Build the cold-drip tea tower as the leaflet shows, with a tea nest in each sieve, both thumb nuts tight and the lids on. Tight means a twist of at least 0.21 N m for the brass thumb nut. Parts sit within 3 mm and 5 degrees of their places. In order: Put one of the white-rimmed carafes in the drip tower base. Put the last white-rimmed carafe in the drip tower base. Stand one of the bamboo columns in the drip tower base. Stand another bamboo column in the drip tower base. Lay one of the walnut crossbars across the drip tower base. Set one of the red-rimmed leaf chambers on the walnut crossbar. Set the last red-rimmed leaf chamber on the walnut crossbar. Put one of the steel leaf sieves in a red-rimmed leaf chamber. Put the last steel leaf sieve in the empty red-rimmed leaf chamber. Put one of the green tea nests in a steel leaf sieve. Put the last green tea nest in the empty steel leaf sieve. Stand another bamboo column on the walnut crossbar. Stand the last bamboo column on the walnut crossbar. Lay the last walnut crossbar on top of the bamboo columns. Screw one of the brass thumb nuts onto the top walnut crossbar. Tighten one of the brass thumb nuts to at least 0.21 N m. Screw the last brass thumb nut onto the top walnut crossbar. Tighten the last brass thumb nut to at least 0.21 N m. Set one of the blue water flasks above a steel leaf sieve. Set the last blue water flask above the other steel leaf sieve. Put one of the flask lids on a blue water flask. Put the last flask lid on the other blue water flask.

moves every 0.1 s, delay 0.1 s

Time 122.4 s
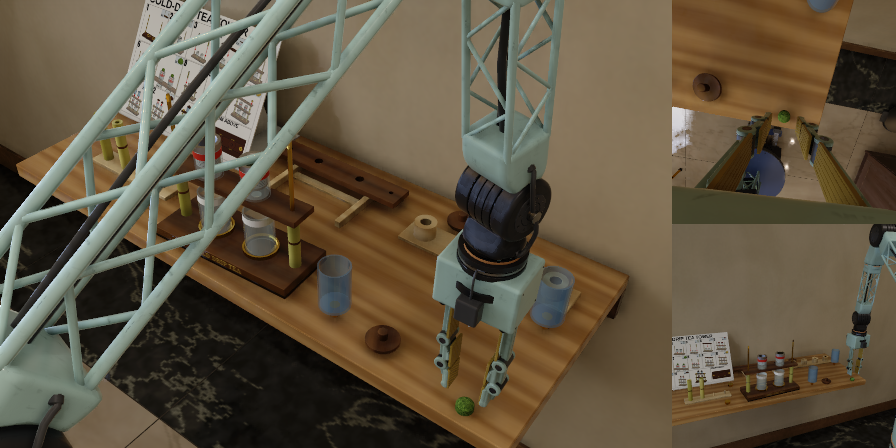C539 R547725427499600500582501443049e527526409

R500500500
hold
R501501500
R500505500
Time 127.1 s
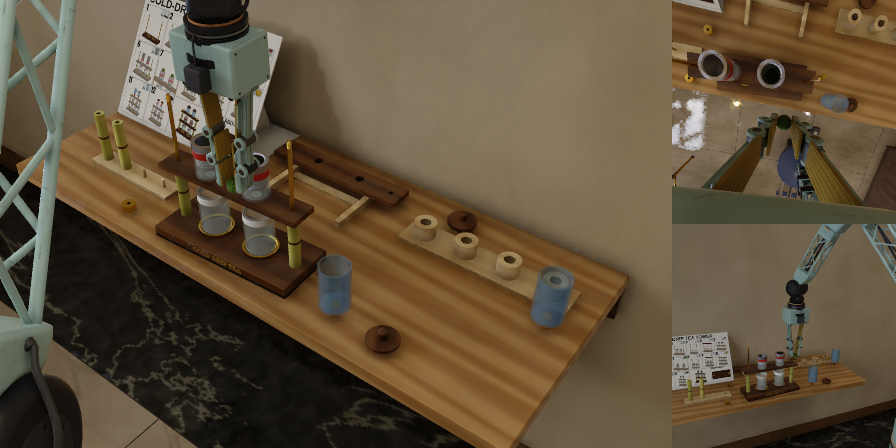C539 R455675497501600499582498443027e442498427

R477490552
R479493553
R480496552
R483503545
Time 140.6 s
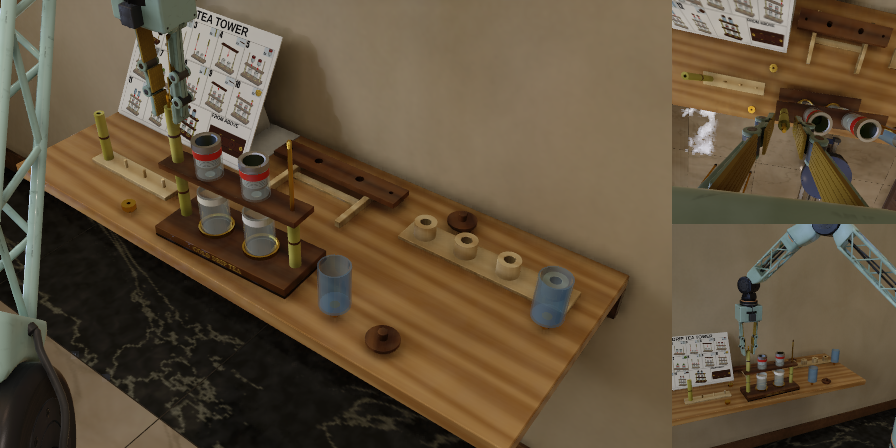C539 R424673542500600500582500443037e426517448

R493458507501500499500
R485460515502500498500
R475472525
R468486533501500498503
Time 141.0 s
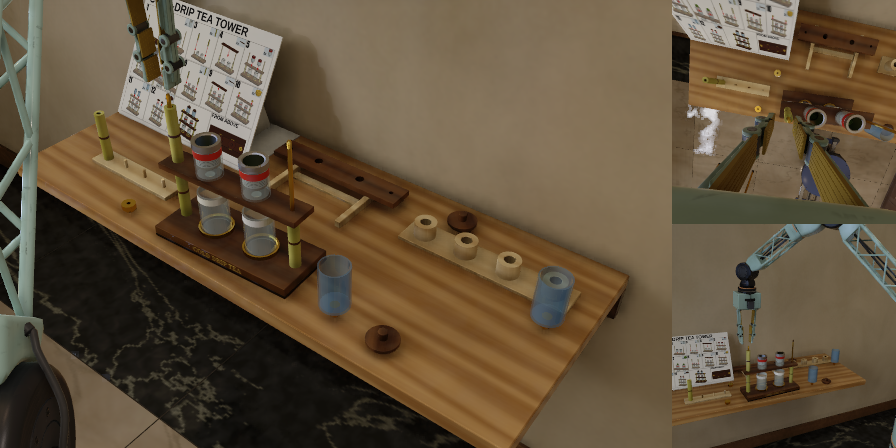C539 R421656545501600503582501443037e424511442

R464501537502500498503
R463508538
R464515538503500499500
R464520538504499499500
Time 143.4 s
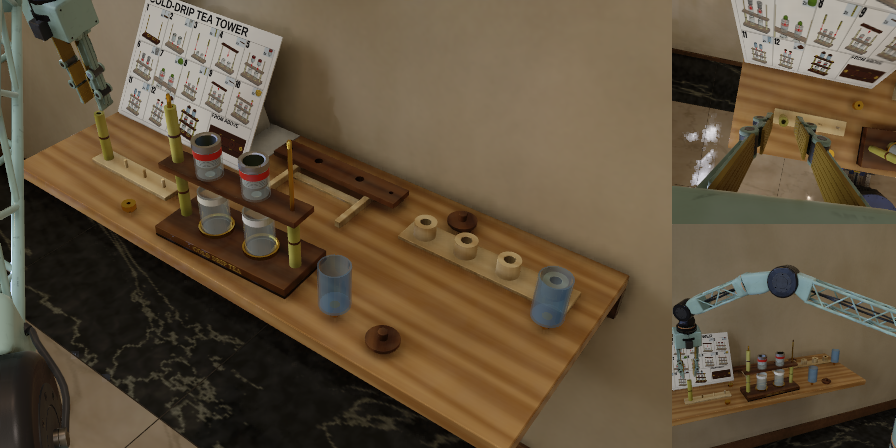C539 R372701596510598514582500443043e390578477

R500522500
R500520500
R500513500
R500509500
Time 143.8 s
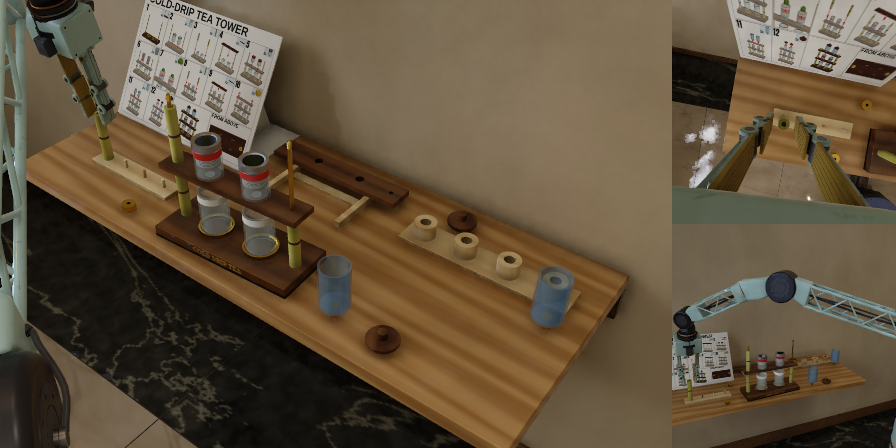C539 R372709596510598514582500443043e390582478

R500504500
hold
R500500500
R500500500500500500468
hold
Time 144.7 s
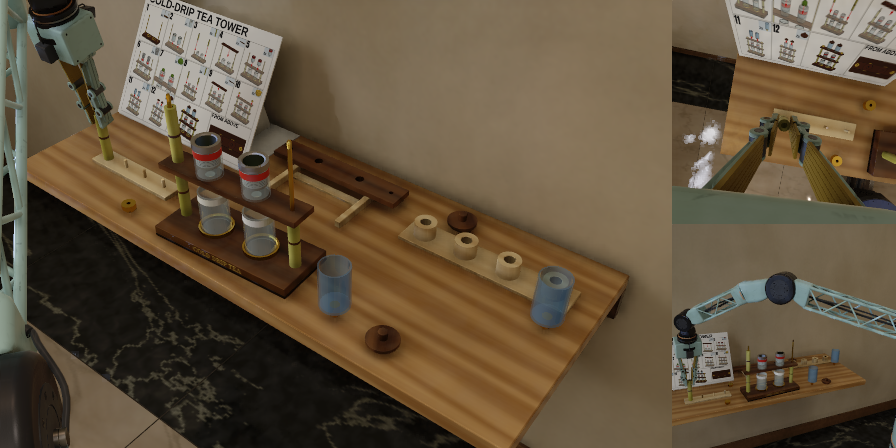C539 R372711596510598514582500443021e390583478

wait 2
R500494500
R500487500
R500476500
R500470500
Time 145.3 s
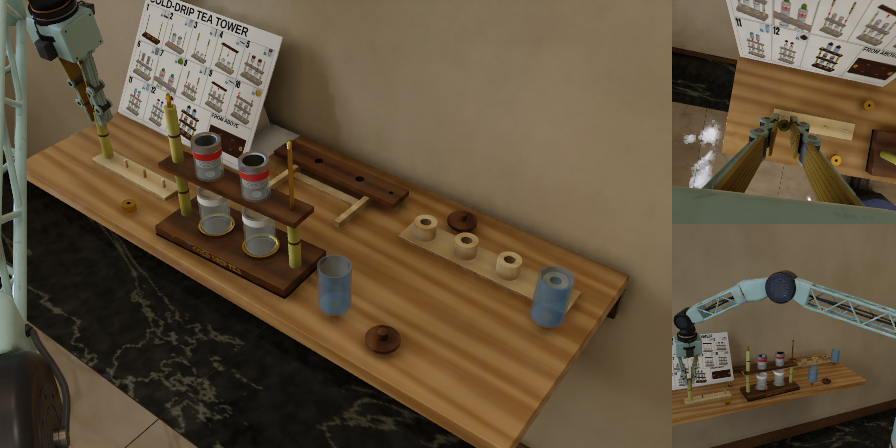C539 R372708596510598514582500443021e390581478

R501462499
R502458497
R506452495
R510449492
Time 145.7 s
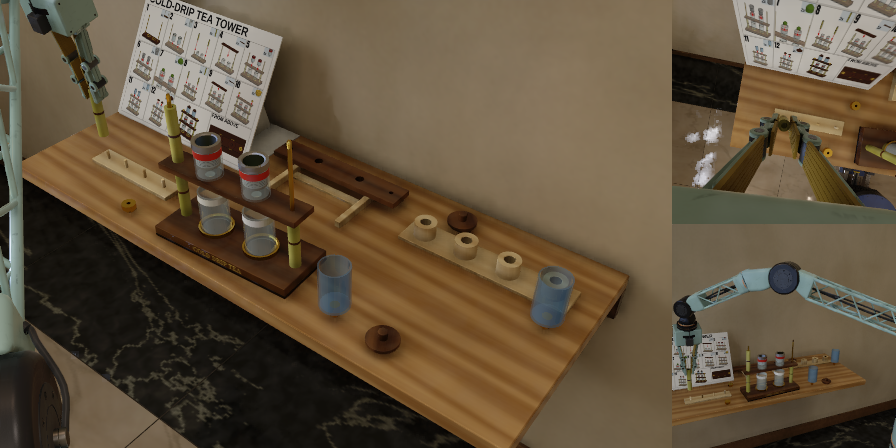C539 R372693596510598515582500443021e391571475

R515449488
R518452484
R523455480
R526458477
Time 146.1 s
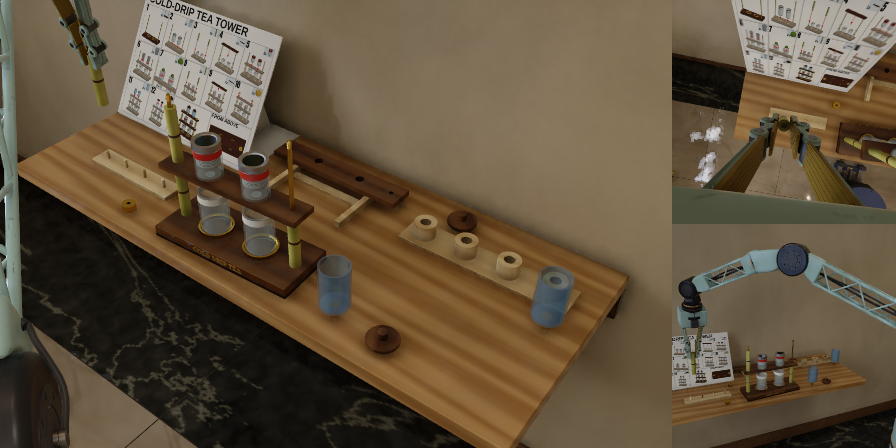C539 R378672591510598516582501443021e395553468

R529461475
R531464474
R534468472
R535471470
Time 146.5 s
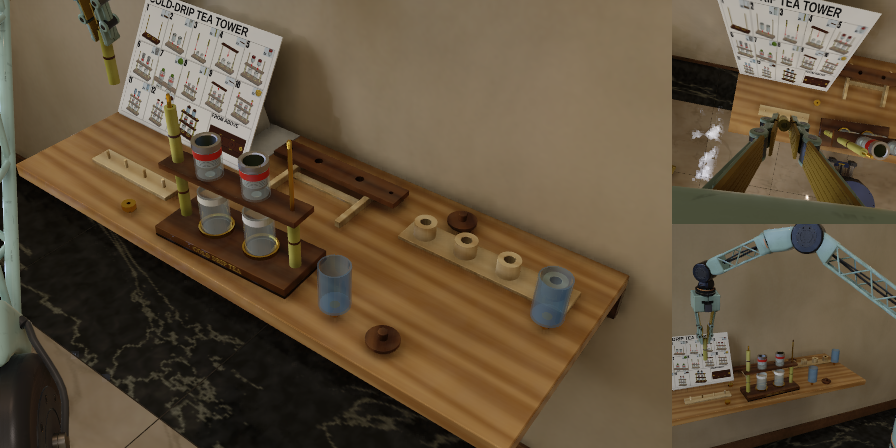C539 R392653579510598516582501443021e405528455

R536474469
R537476468
R538478468
R539480467
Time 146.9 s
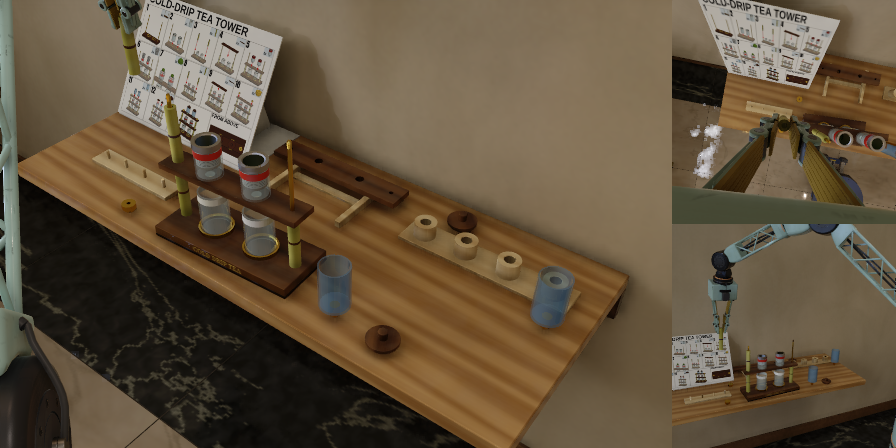C539 R407642565510598516582501443021e414512442

R540482467
R540484467
R540485466
R540486466
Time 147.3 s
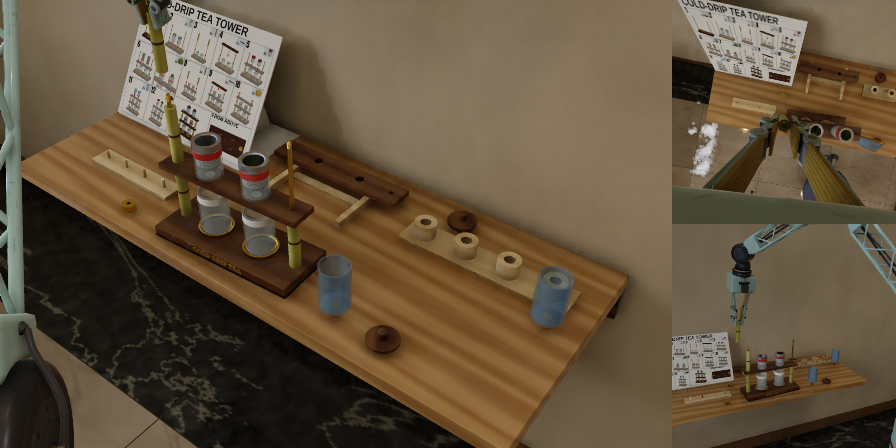C539 R422635553509598516582501443021e421502433

R541487466
R540487466
R540489465
R541490465
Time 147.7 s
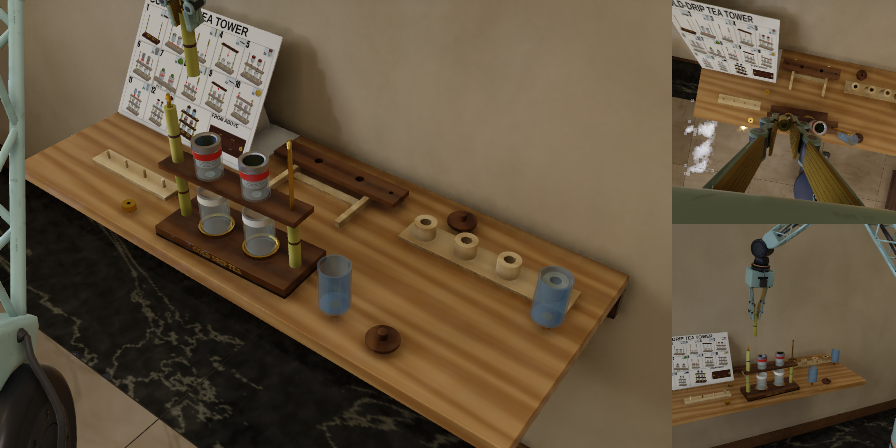C539 R439629538509598516582501443021e429492420

R542491466
R542493466
R541495465
R541499465
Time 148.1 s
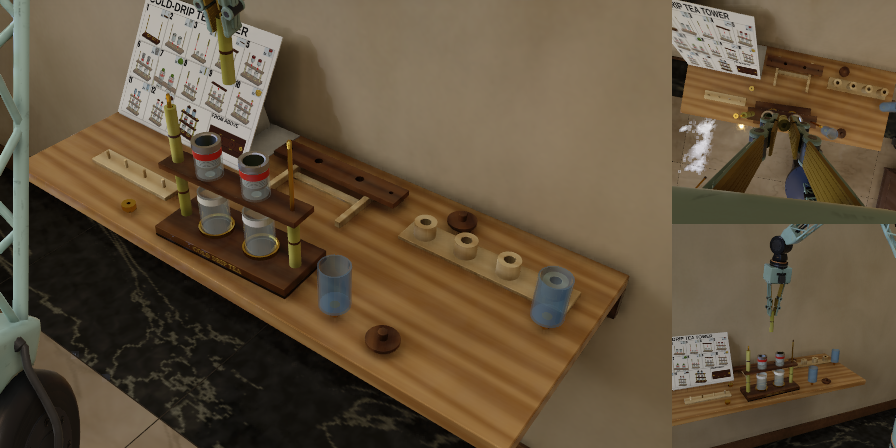C539 R456625523509598516582501443021e437484407

R541505465
R539512467
R531522475
R521528483
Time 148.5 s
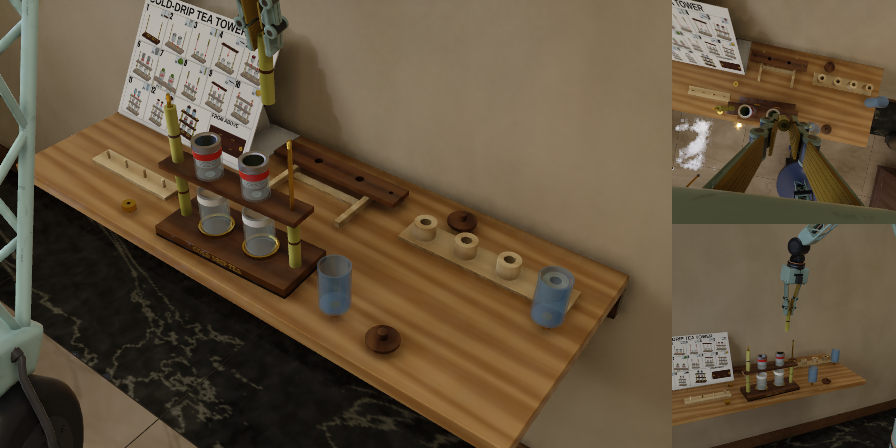C539 R473627508509598516582501443021e444480398

R510526492
R503518497
R500508500
R500503500
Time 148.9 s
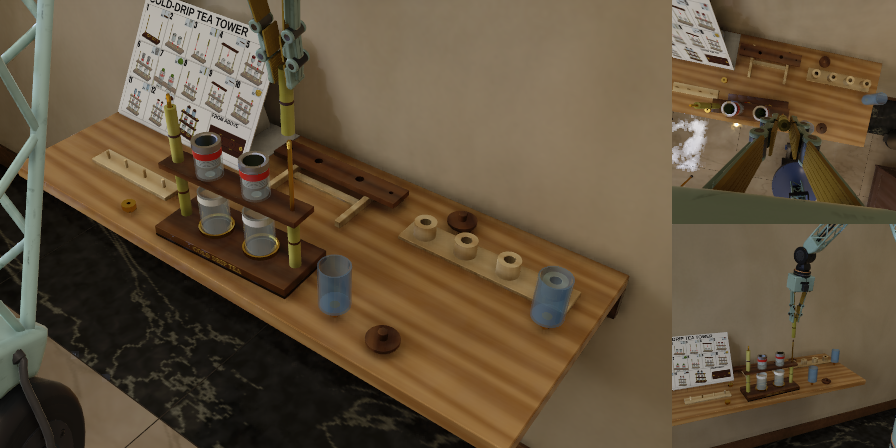C539 R479637503510598514582500443021e447481401

hold
R500500500
R500501501
R500505500
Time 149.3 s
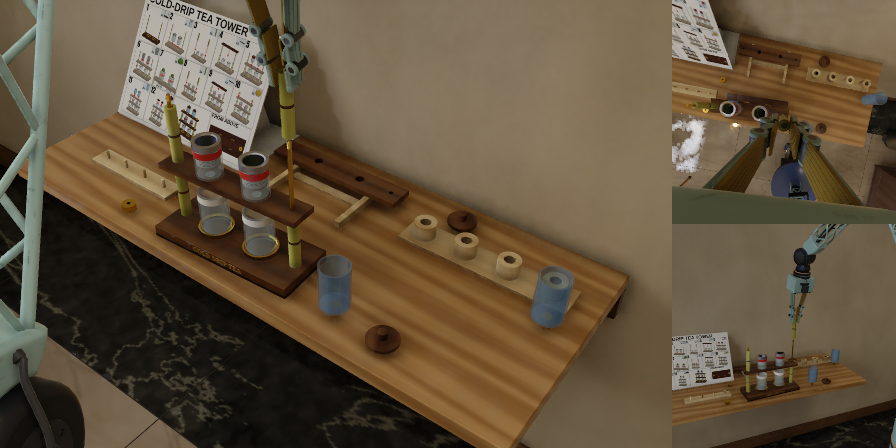C539 R479638503510598514582500443021e447482401

R500509500
R500512500
R500514500
R500517500
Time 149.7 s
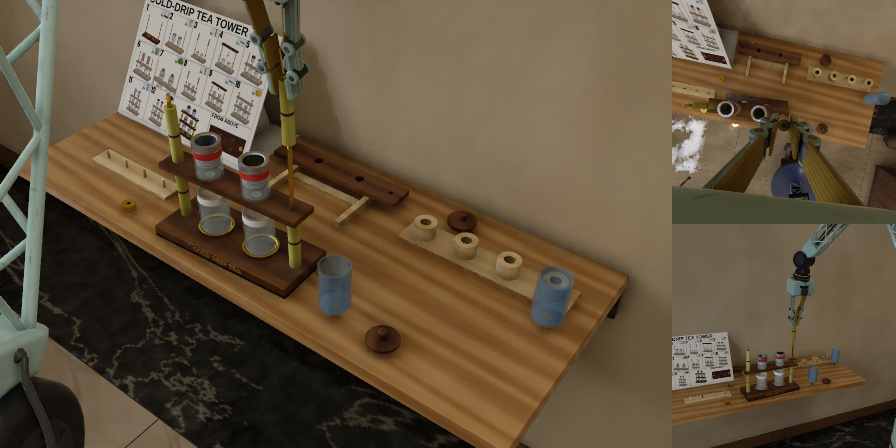C539 R479642503510598514582500443021e448483403

R500521500
R500530500
R500539500
R500545500
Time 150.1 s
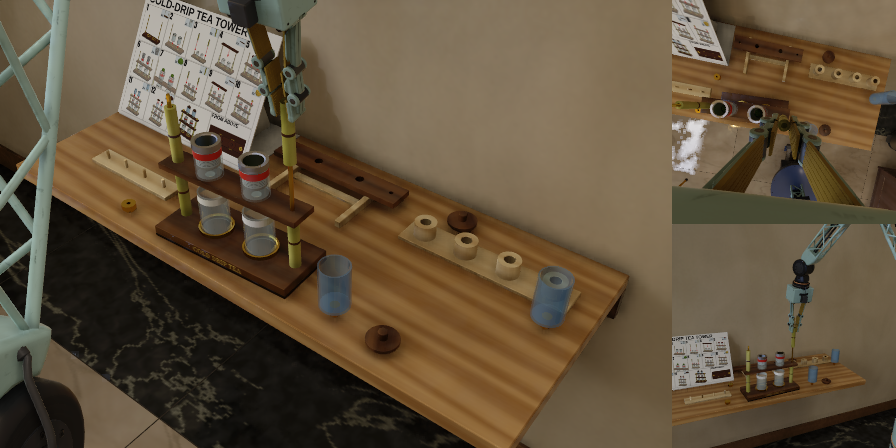C539 R479653503510599514582500443021e449486409

R500545499
R500538499
R500530499
R500520500
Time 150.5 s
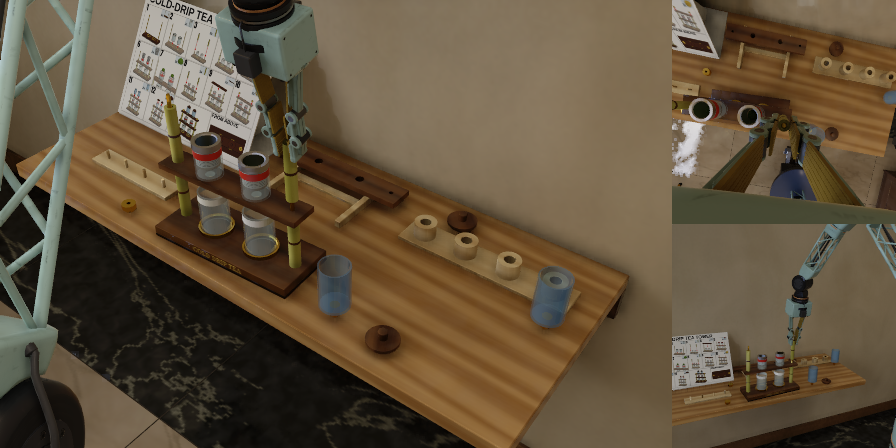C539 R479671503510599514582500443021e452494420

R500512500
hold
hold
R500501500
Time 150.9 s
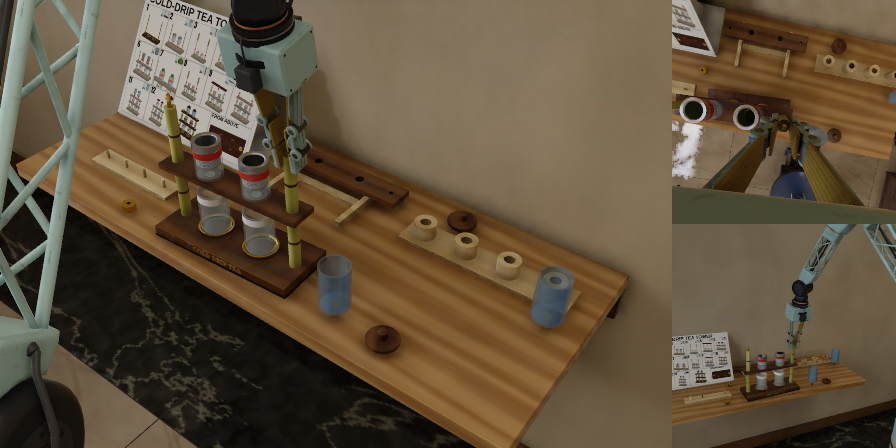C539 R479676503510598514582500443021e453497424

hold
R500501500500500500516
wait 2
R500500500
hold
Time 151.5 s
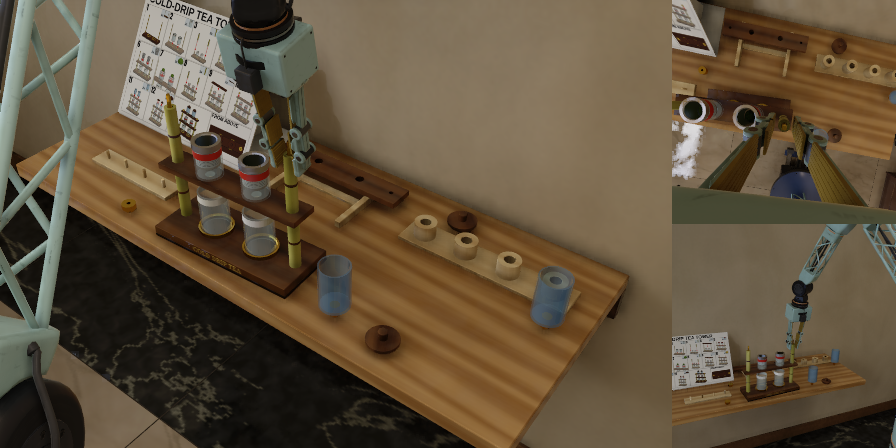C539 R479676503510598514582500443037e453497424

hold
hold
R500494500
R500486500
R500473500500498500500
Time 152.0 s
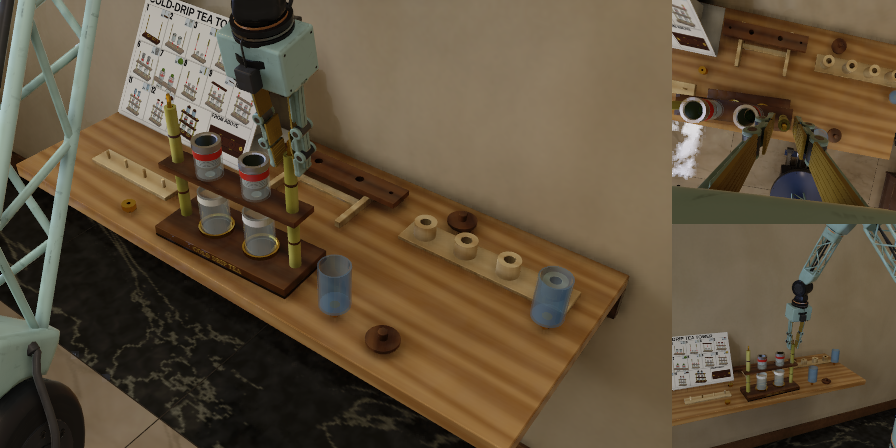C539 R479675503510598514582500443037e453497423

R501465503499495500500
R503466512498491500500
R506475523498487500504
R510491536497483500500
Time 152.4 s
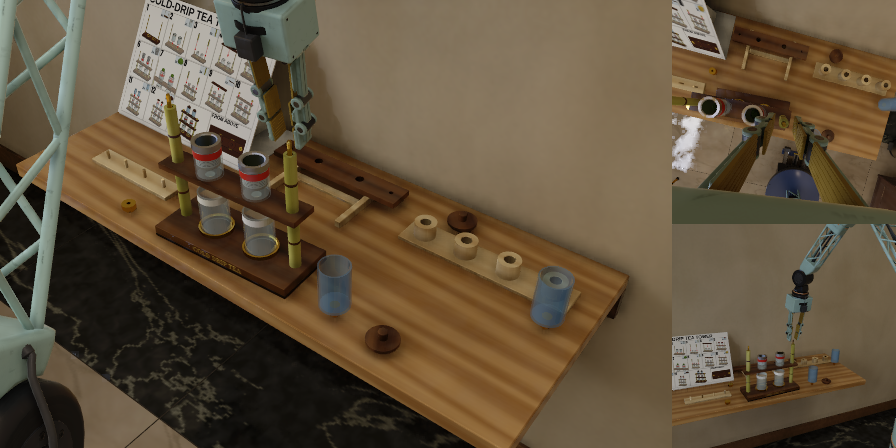C539 R480660506509599514587499452037e452492416

R513503546497481500510
R514514551497480500500
R513520549498480500506
R513523548499479499500
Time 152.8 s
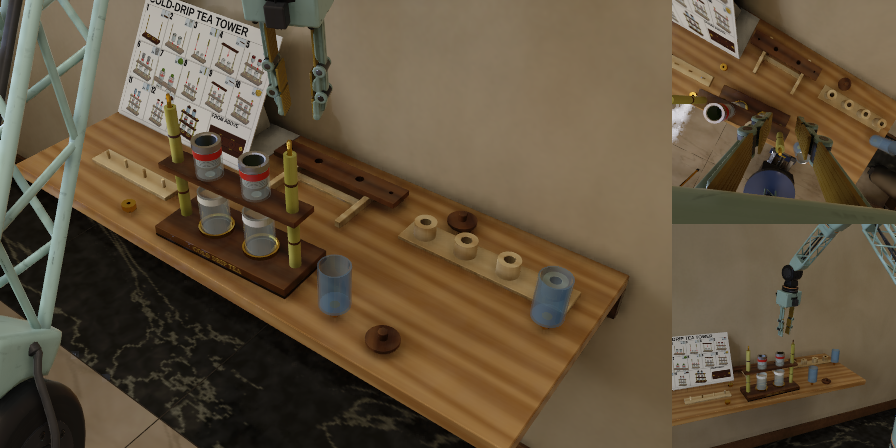C539 R485661523506599511597497474048e456500427

R513526547500479499506
R513527546500480499500
R513529545500480500507
R511532545500480500500
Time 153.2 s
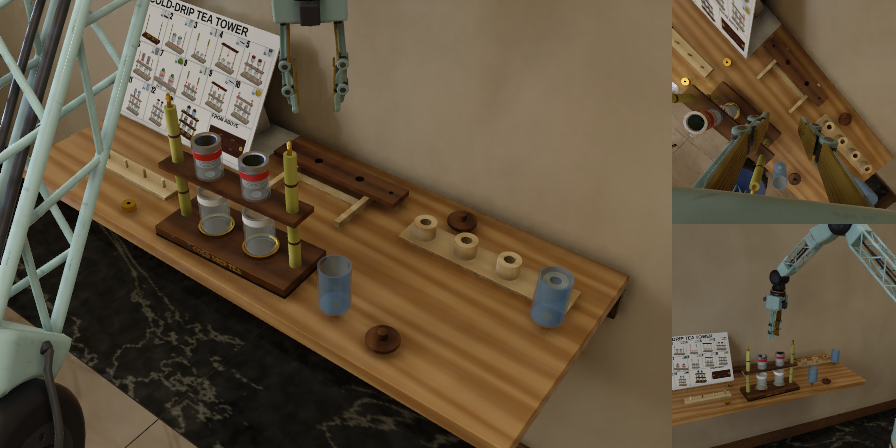C539 R490671543503600507600497505060e462518444

R511534543501480499506
R511537540501479499500
R511540537501479499500
R510543534500480499500
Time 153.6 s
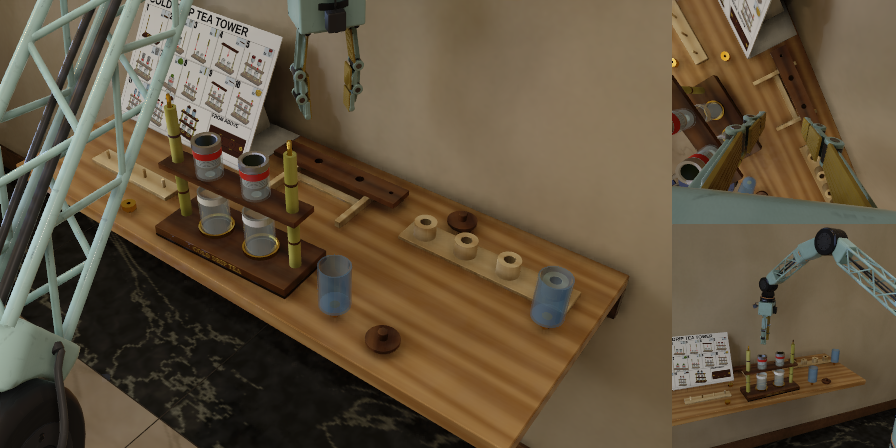C539 R495684561500600504593498536072e467540459

R508546531500480499500
R507549526501480499500
R506551521501480499500
R504549514501482499500
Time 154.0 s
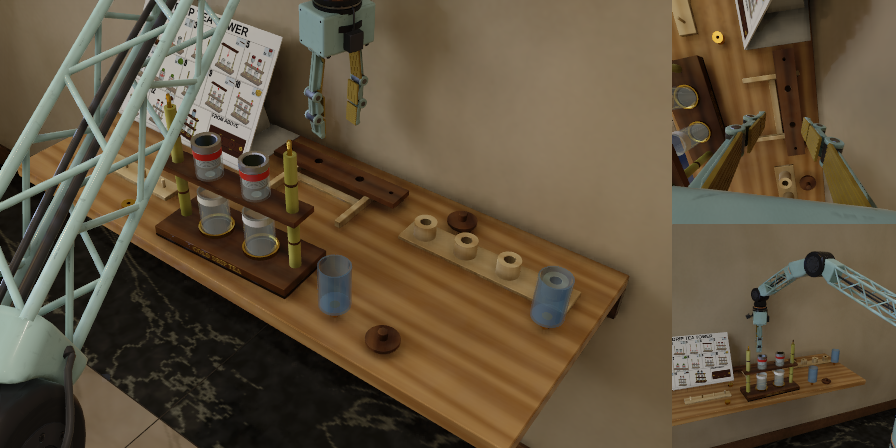C539 R499705575499600500576501565072e471572474

R502545508501484499500
R500532503501490499500
R500520501501496499500
R500509500502499499500
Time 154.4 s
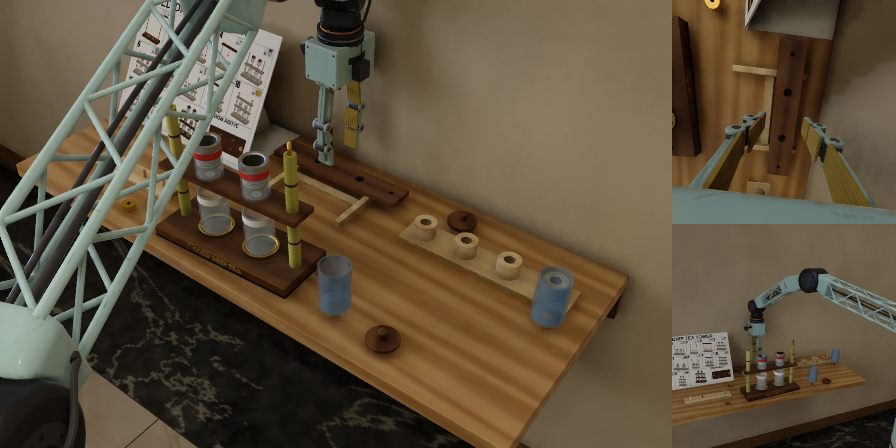C539 R500721578499600499562502578072e471585477

hold
R499500500
hold
R500501500
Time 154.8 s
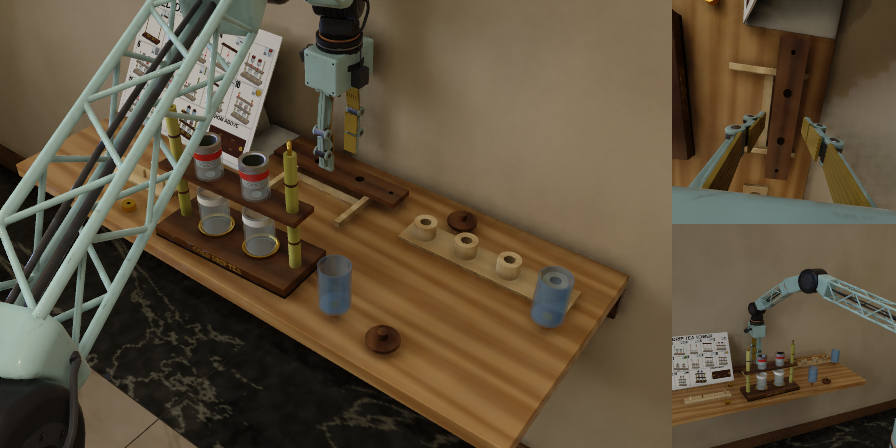C539 R500723578500600500562500579072e471583477

hold
R500503500
R500508500
R500514500
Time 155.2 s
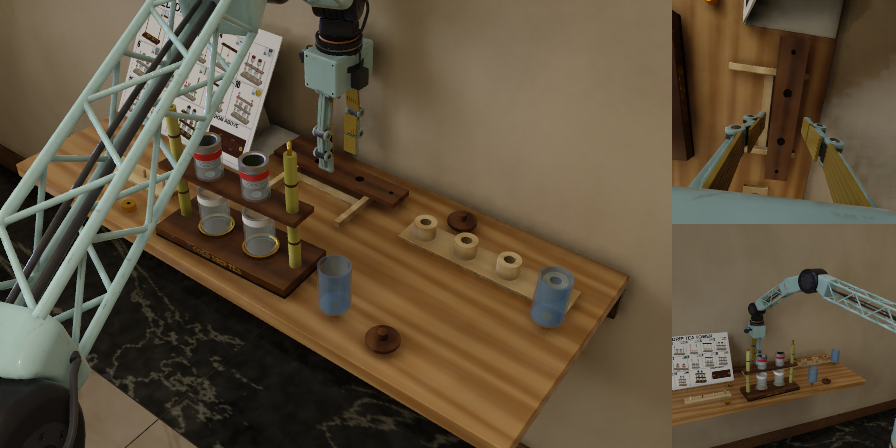C539 R500724578500600500562500579072e471584477

R500519500
R500518501
R500514500
R500508500
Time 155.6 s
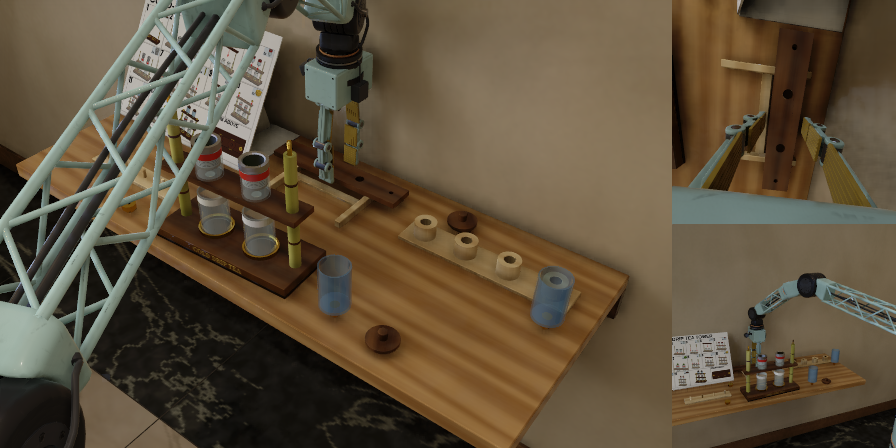C539 R500731578500600500562500579073e472589478

hold
R500500500
R500500500500500500475
R500500500
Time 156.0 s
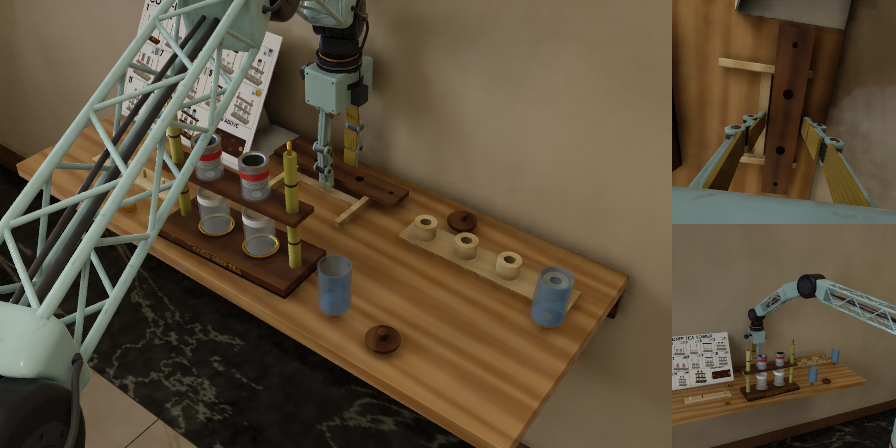C539 R500732578500600500562500579072e472590479

hold
hold
hold
hold
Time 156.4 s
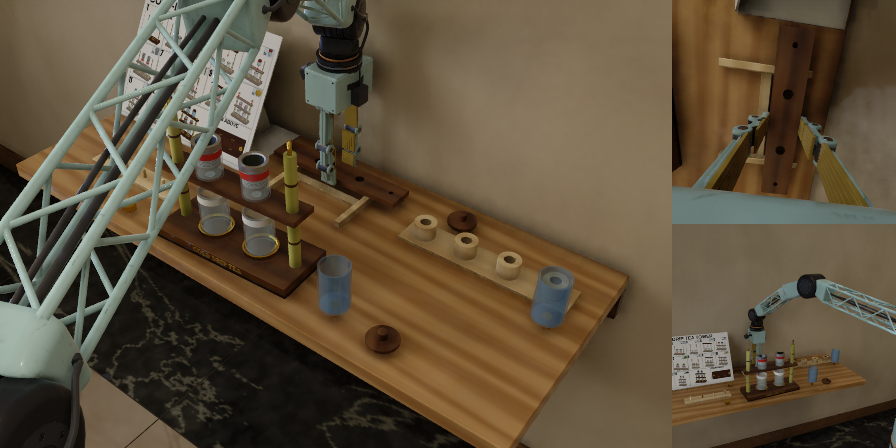C539 R500732578500600500562500579057e472590479

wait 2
R500494500
R500485500
R500470500
R500459498
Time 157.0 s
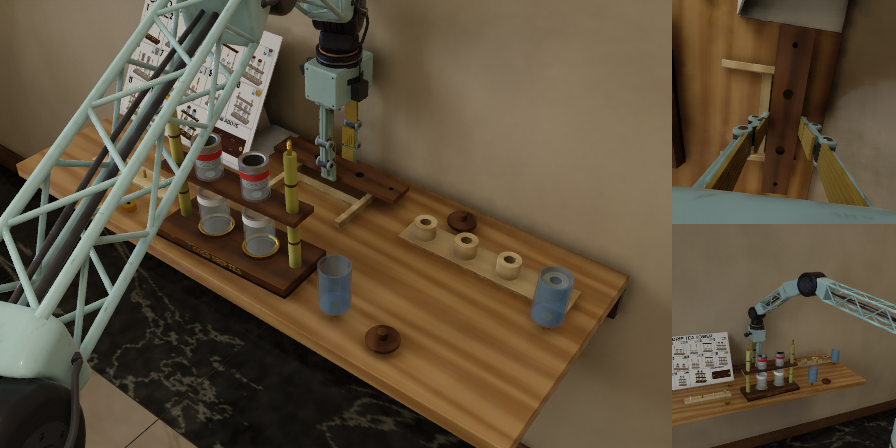C539 R500728578500600501562500579057e472588478

R500450496499499500500
R501447493
R502446488
R504448483498499501500
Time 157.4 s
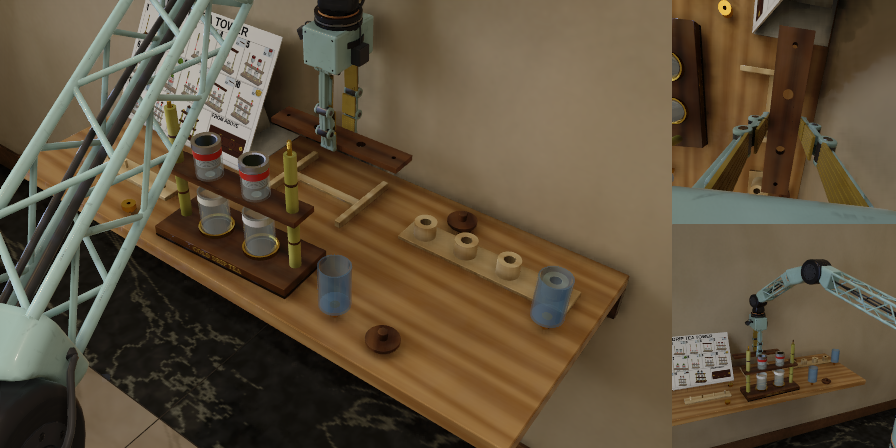C539 R500707575501600501561499579057e470572474

R505454473
R505461464
R501468457
R494472455498499500500
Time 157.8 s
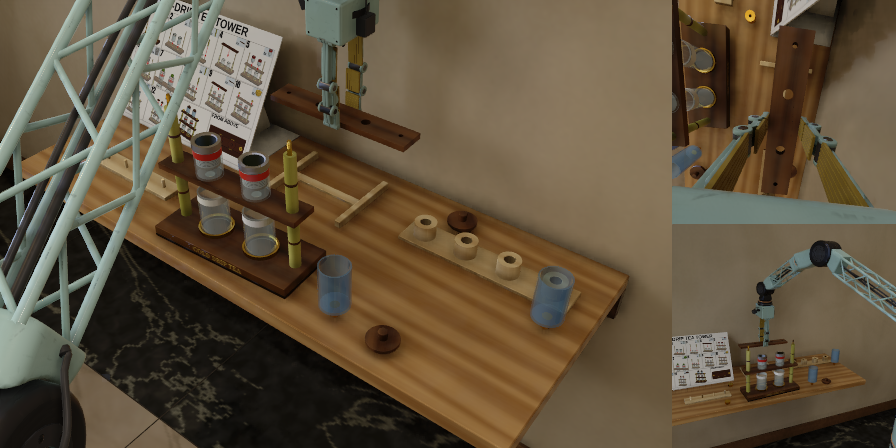C539 R502688563500600502560498580057e471550464

R483473457
R473472462497499500500
R465471467
R462472472497499501500
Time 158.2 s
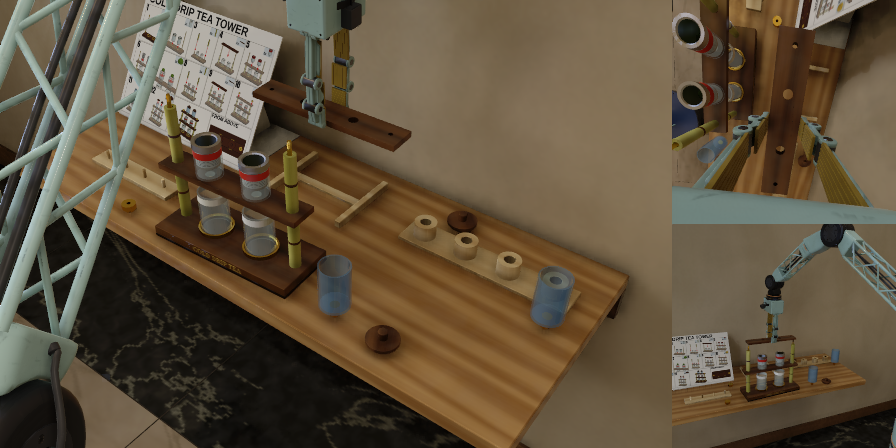C539 R493677545501600503559497581057e466528451

R460473474
R458474477
R456474478
R456475478498499501500
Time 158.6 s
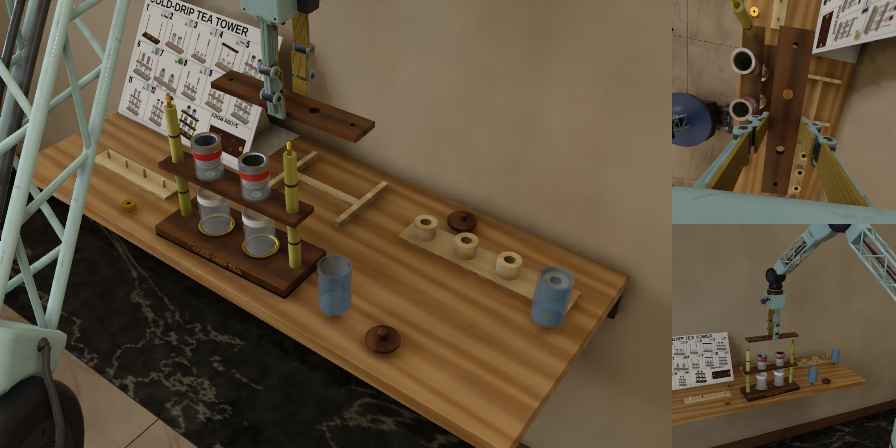C539 R476665535501600502559498581057e455513441

R455478478
R457483479
R463494482498499502500
R473505487
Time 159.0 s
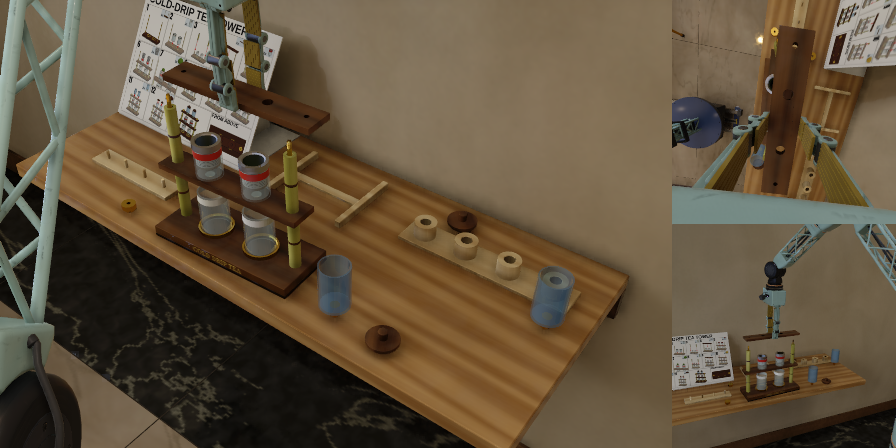C539 R457657525501600502558498582057e444502431

R486513493
R495513498
R499508500
hold
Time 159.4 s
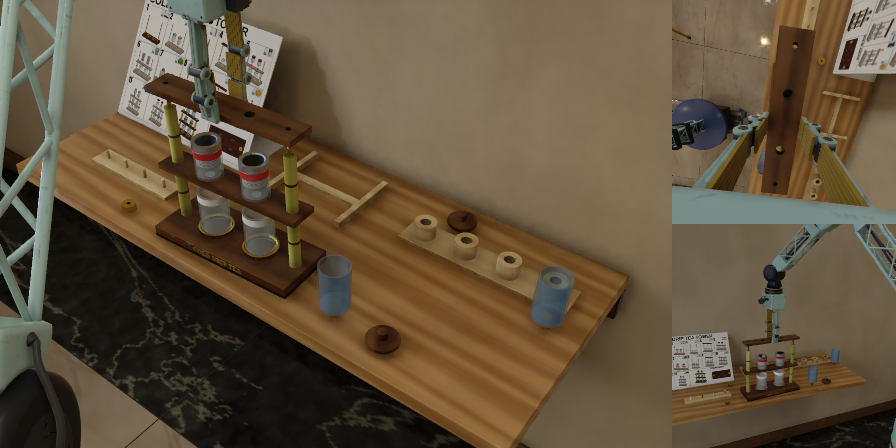C539 R452661523500600500557500582057e441502431

R500500500
hold
hold
hold
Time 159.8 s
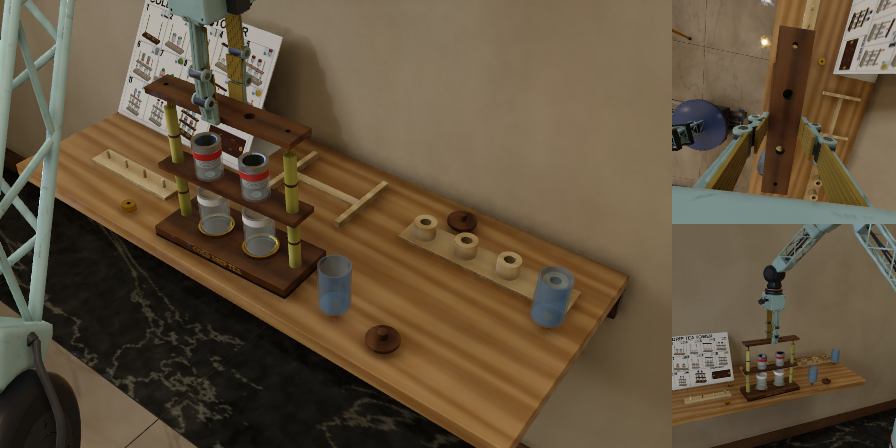C539 R452662523499600500557500582057e441502432

R500502500
R500504500
R501506500
R500506500
R500505501
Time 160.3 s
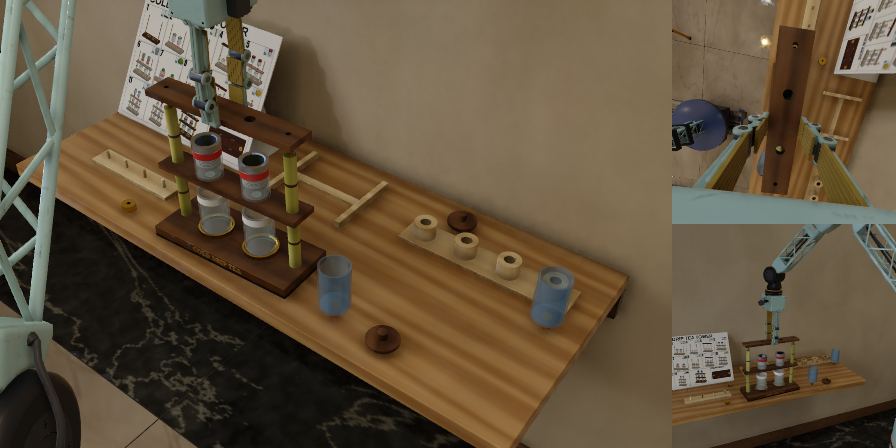C539 R452664523499600500557500582057e441503433

R500504501
R500502500
hold
hold
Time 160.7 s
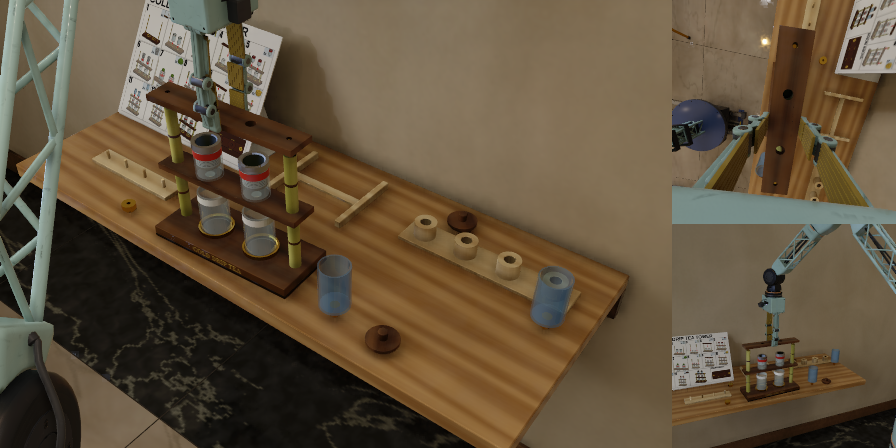C539 R452665523499600500557500582057e441504434

hold
R500502500
R500505500
R500507500
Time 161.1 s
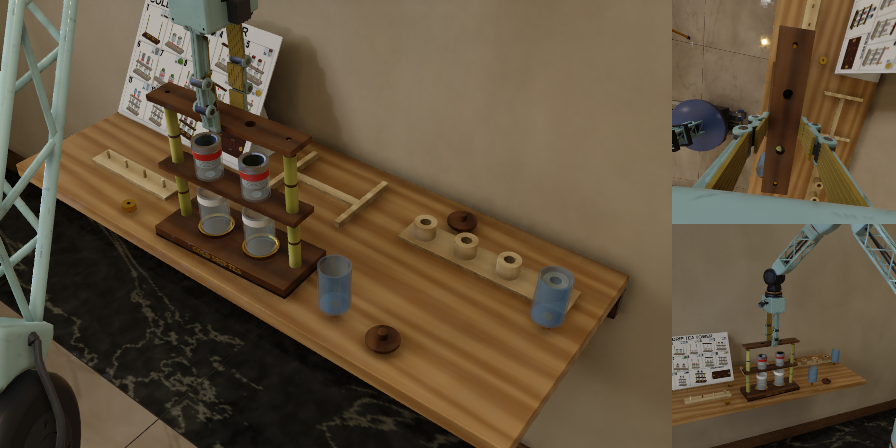C539 R452666523499600500557500582057e441504434

R500507499
R500507499
R500507500
hold
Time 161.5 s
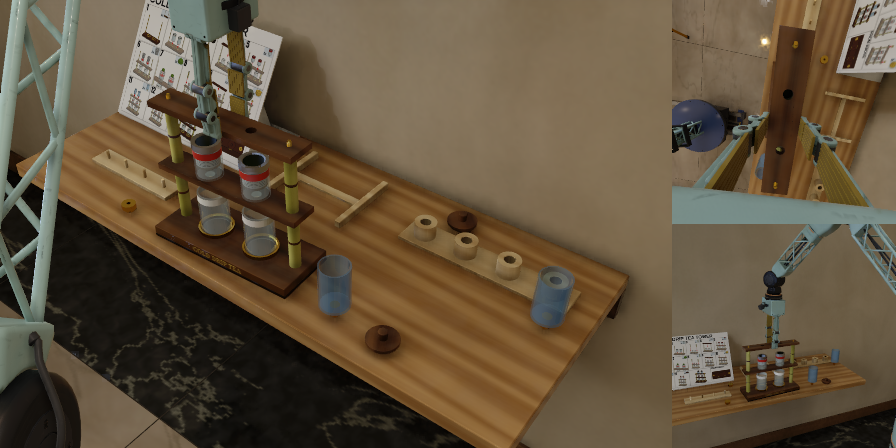C539 R452669523499600500557500582057e441506436

hold
hold
R500500500500500500516
hold
hold
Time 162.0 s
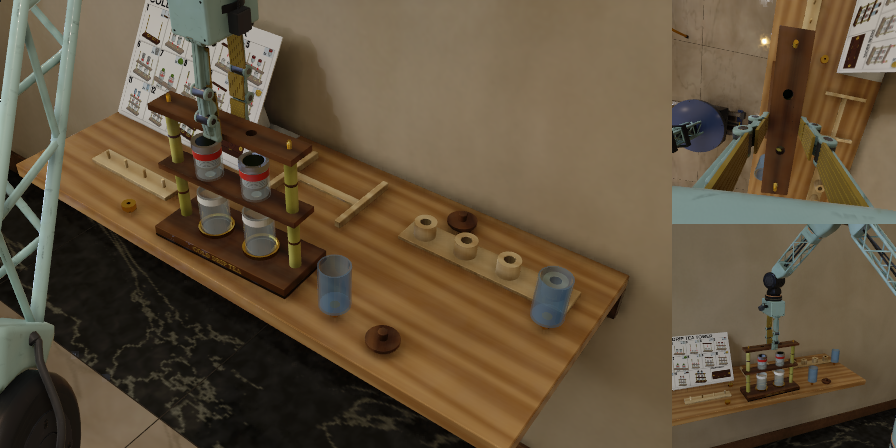C539 R452670523500600500557500582058e441506436

hold
hold
hold
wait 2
R500494500
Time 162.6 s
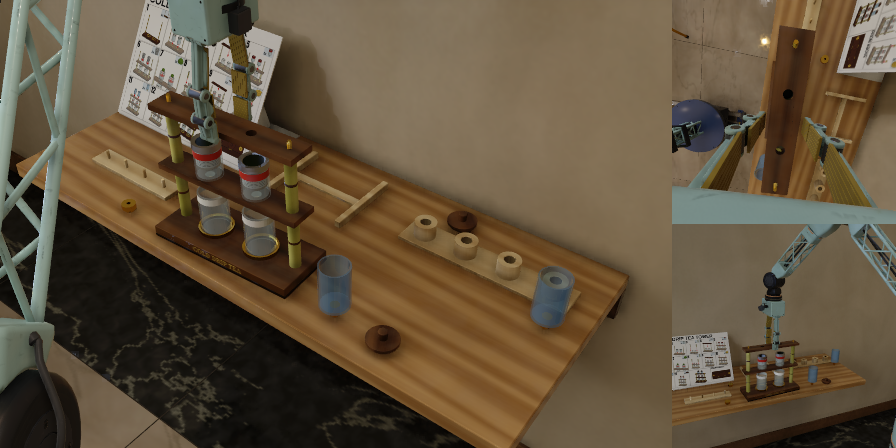C539 R452670523500600500557500582073e441506436

R500486500
R499473500500497500500
R497462501500494500500
R491455505500491500500
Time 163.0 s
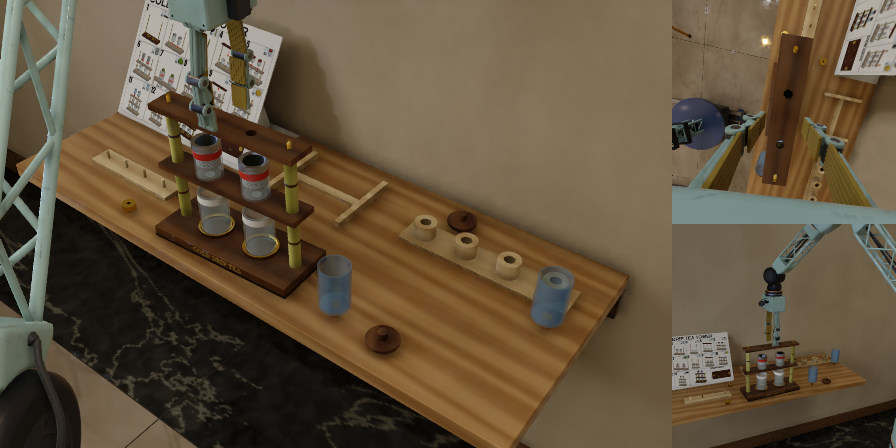C539 R451659523500600501554499584073e440501431

R482455508499489500497
R470467515499488499500
R461482519499488499493
R455499523499488500500
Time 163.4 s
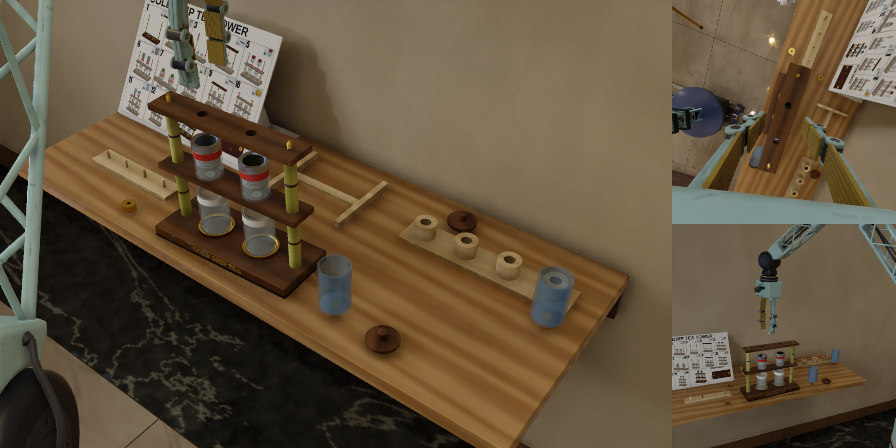C539 R440644529501600501538499592073e434498428

R454511524499488501489
R454520523500488501500
R455525522501488501496
R458529521501488501500
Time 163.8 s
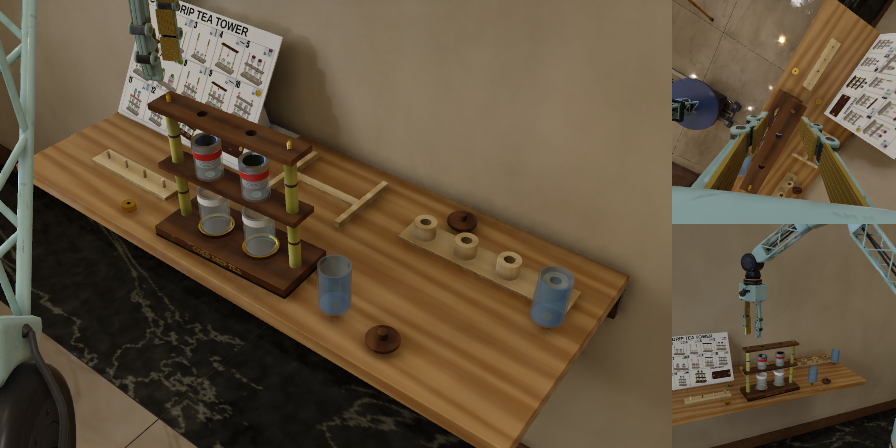C539 R420651539501600499521501598058e424506438

R461533519501488501496
R465539518501488501500
R468542516502487501497
R473546514502487501500
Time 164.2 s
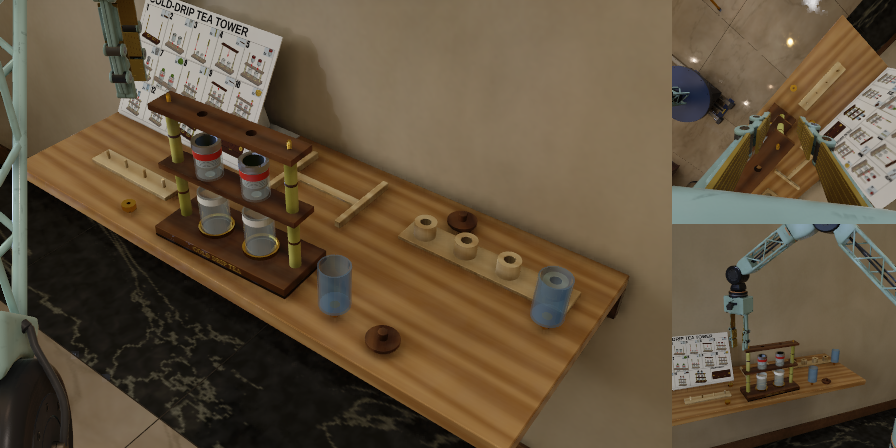C539 R407664546501600499505501600052e417515446

R476548511502488501500
R481551509502488501500
R484553508501488501500
R487554506501488501500
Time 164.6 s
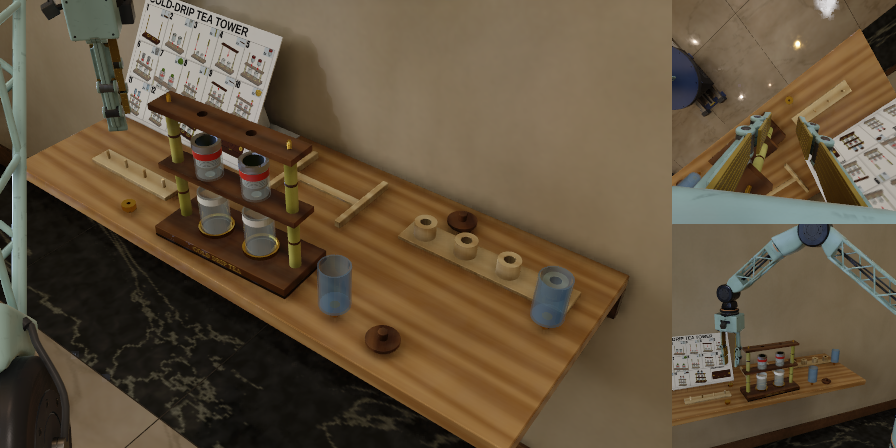C539 R397685550501600499486502599051e410528456

R490555505502488501500
R493554503502488501500
R495553503502488501500
R497550502502489501500
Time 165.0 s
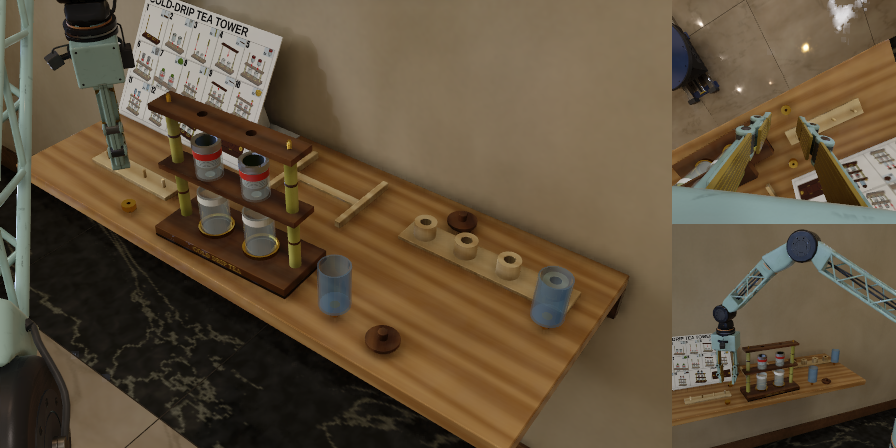C539 R393710553501600498466502594051e406547467

R499545500502491501500
R500533500502494501500
R500520500
R500508499501499500500
